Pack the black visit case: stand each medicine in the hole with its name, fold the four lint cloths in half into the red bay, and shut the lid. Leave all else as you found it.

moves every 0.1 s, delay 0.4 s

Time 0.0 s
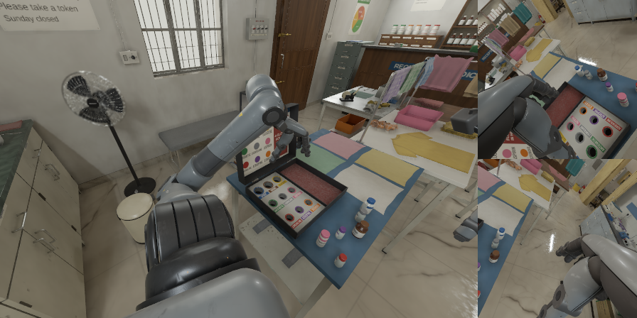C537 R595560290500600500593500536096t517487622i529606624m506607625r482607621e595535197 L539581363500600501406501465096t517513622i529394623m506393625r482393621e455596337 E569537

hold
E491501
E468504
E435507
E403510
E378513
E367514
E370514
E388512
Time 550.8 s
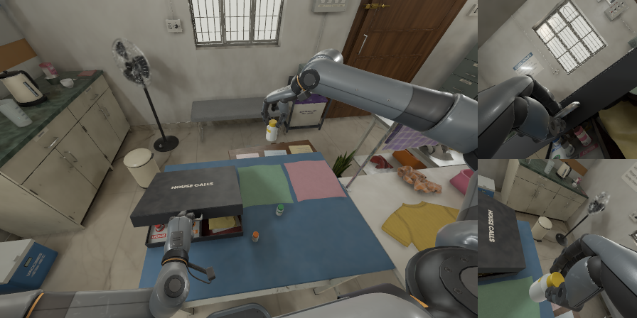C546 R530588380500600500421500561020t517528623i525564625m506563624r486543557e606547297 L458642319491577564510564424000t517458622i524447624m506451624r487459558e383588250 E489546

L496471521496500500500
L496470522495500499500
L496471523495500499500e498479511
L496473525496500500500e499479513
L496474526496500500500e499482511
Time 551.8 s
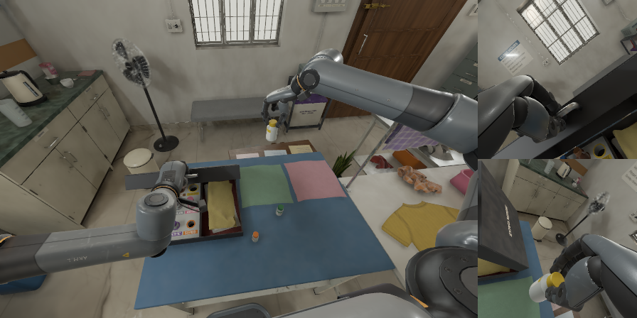C546 R530588380500600500421500561020t517528623i525564625m506563624r486543557e606547297 L455613342493588548511548413000t517457622i524447624m506452624r487458557e379568260 E489546

L494482531496500500500e507487515
L494483532496500499500i499510496e508488515
L494485533496500499500m500508496e509489515
L493486534496500499500e512490518
L493487534497500499500e513493518
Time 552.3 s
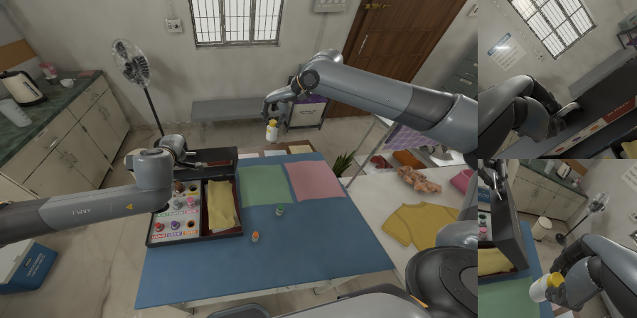C546 R530588380500600500421500561020t517528623i525564625m506563624r486543557e606547297 L452603358495592539512540409000t517457622i524447624m506452624r486458557e381562267 E489546

L493489534497500499500e514494518
L493491535496499499500e517493520
L493492535496499500500e518493519
L493494535496500500500e519494518
L493495535496500499500e522496520
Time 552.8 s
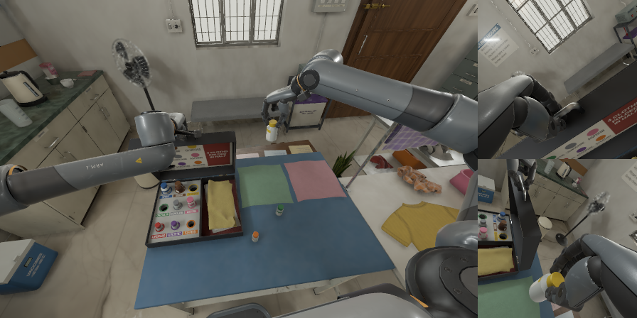C546 R530588380500600500421500561020t517528623i525564625m506563624r486543557e606547297 L450597376496595530512531406000t517457622i524447624m506452624r486457556e387557276 E489546

L493496535497500499500e524497520
Rt503515496 L493498535497500499500e527497520
L493499534497500499500
L494499527498499500500
L495497518499499500500
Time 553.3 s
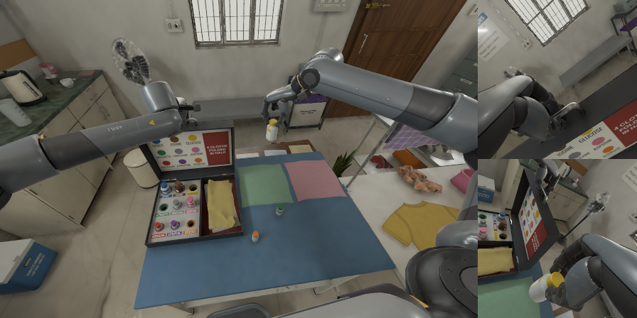C546 R530587380500600500421500561020t517528623i525564625m506563624r486543557e605546297 L448595395497598521512521403000t517457622i524447624m506453624r486457556e398553287 E489546

L496496509i499511495
hold
hold
Li499510496
L497495500t501488495i499508497m500506497
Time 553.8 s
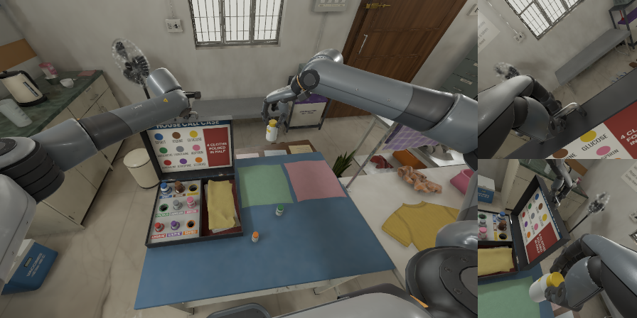C546 R530588380500600500421500561020t518528623i525564625m506563624r486543557e605547296 L446598410498599513513513402000t517458622i524447624m506453624r486457556e412554295 E489546

Lt500496499i500503499m500502499
Lt500501500i500499500m500499500
Lt500501500m500499500
L498496499t500501499i500498499m500498499
Lt500501499i500498499m500498499
Lt500505500i501494500m500493500r500501502
